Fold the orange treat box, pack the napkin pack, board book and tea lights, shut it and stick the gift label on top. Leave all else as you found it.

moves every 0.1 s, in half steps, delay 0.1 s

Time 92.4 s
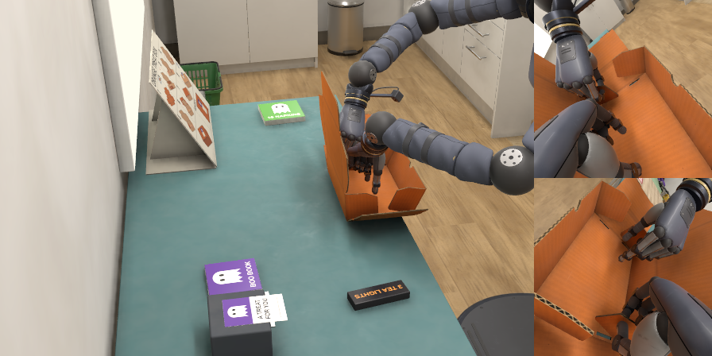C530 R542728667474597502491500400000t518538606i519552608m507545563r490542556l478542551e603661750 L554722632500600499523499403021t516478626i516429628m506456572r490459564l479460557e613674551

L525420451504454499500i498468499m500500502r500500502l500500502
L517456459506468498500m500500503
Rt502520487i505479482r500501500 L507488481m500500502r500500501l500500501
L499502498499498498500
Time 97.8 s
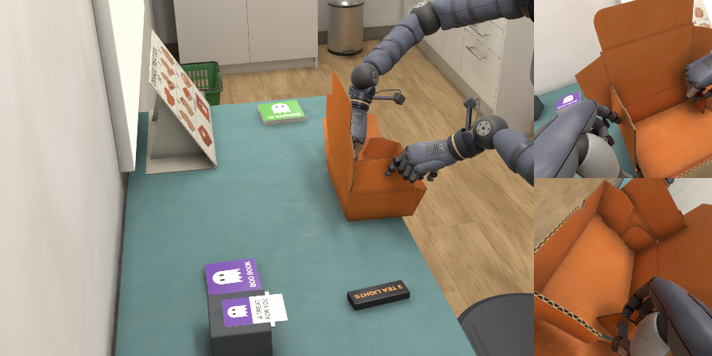C530 R543729667474596502490500400000t519537605i519551607m507545563r490543556l478542551e603662750 L573709612478589541598521507058t515502625i515403626m506456574r490460566l479461559e654685528

L510510512486484510500i502502500
L523516520477468522500e519566561
L525518522479464536500e540570569
L521520521484468545500i501502501e558562566
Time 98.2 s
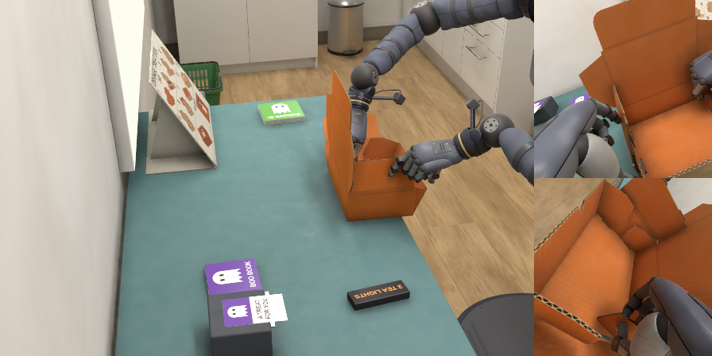C530 R543729667474596502490500400000t519537605i519551607m507545563r490543556l478542551e603662750 L576711613467590529594530516057t515502625i515403625m506456574r490460566l479461559e656693535

L516522518485470546500e558554566
L511522515484470545500i500503501
L500514513488480529500
L483504505497494505500
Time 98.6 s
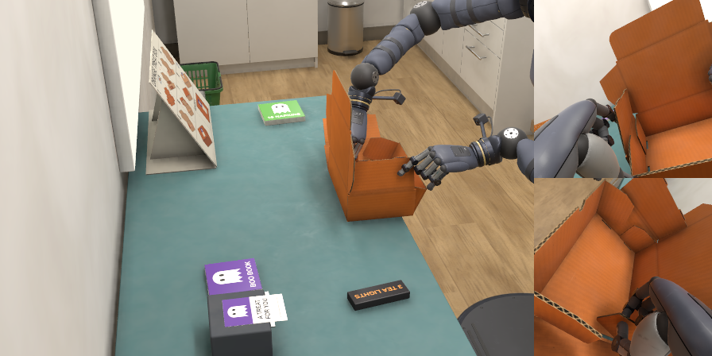C530 R543729667474596502490500400000t519537605i519551607m507545563r490543556l478542551e603662750 L579714615434575508573561531057t515502625i516404626m506456574r490460566l479461559e668705549

L468496497504502493500
L465496496505504488500
L470498499503504489500
L477498499502502493500i501500500
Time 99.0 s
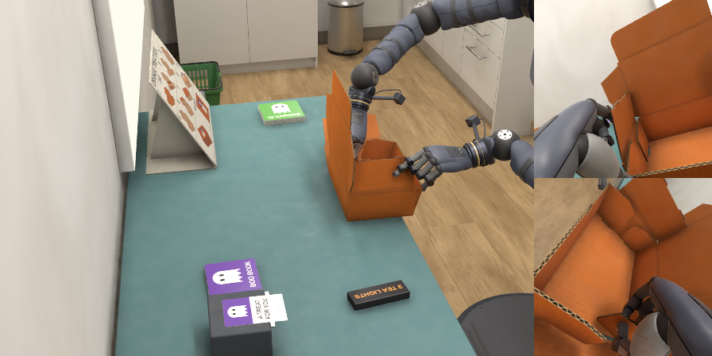C530 R543729667474596502490500400000t519537605i519551607m507545563r490543556l478542551e603662750 L574714615435576507573560533057t515503624i515406626m506456574r490460566l479461559e665706552

L483498499
L485500500501500498500
L488500502i501499499
Li501498499
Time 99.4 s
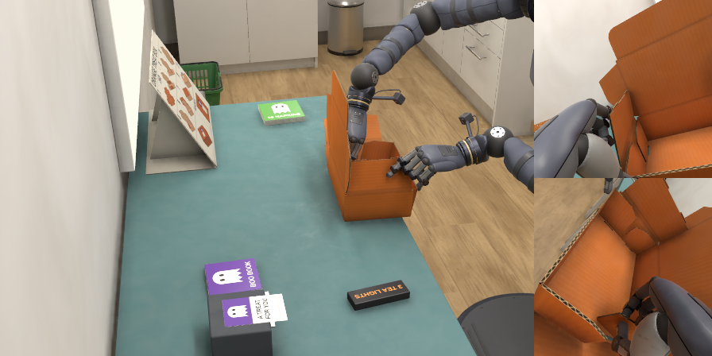C530 R543729667474596502490500400000t519537605i519551607m507545563r490543556l478542551e603662750 L571714615438578508575557533057t514503624i515406626m506456574r490460566l479461559e663706552

L494502502
hold
Li501498500
R503522503 Lt502498500i502498500
R503526503
R503530503 L494502502500502500500
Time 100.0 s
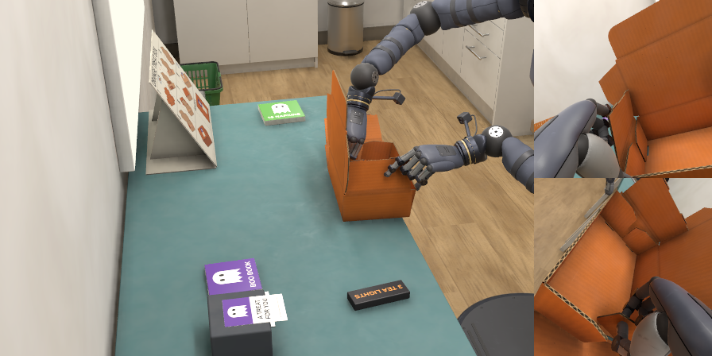C530 R543729667474596502490499400000t519537605i519551607m507545563r490543556l478542551e603662750 L571714615438578508575557533058t515503624i515404625m506456574r490460566l479461559e662706552

L492502500500504500500i501500501
R504530505 L487500500500506500500
L484502501
L484502501
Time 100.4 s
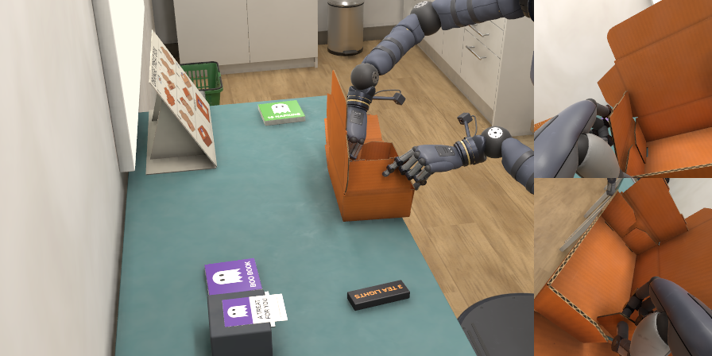C530 R543729667473596502490499400000t519537605i519551607m507545563r490543556l478542551e603663750 L569713615438578510576557531058t515503624i515403626m506456574r490460566l479461559e662705551

L488502502
hold
hold
L487506506496530495500i501501500e481468451
